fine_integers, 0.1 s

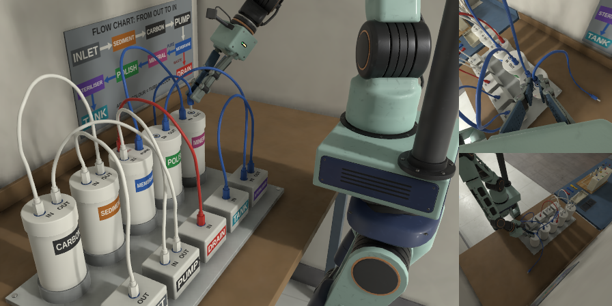R 461 2 229, 33 59 -73, 87 -50 -1, 14. Base. Camera -118 866 626, 43 -77 -48, -87 -49 1
46063,206,22941,-22716,-13049,-8803,1400,0,0,0

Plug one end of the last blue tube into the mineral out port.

46066,172,22420,-22720,-13095,-8909,9,-9,16,0
